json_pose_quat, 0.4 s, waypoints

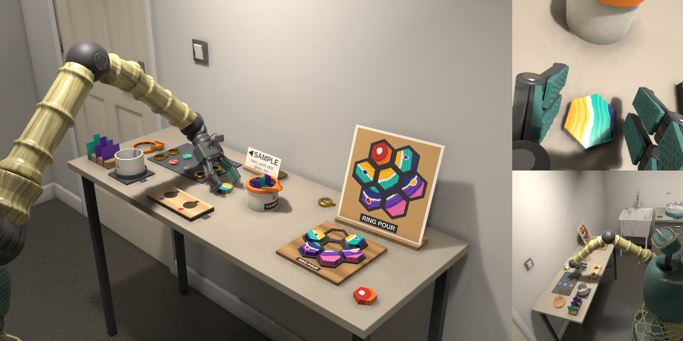R 813 -374 39, -18 -71 -68, -97 25 0, 68. Base. Camera -589 -1414 910, 75 49 -43, 54 -84 -2
{"arm": {"position": [0.813, -0.374, 0.039], "rotation": [0.318, 0.561, -0.724, 0.245], "gripper": 0.068}, "base": [0.000, 0.000, 0.000]}

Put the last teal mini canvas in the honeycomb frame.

{"arm": {"position": [0.813, -0.374, 0.036], "rotation": [0.318, 0.558, -0.727, 0.244]}}
